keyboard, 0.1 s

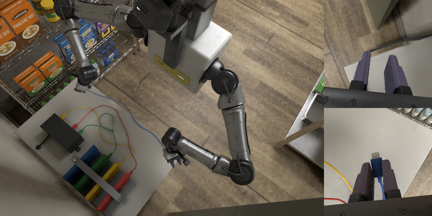R -385 1178 653, -47 88 2, 5 0 100, 17. L 151 1162 240, 20 86 -46, -91 0 -42, 26. Base. Camera 1267, 6 91 42, 100 -7 0

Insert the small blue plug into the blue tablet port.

R> s11 q4 x17 L> a4 f8 w13 i1 q4 j1
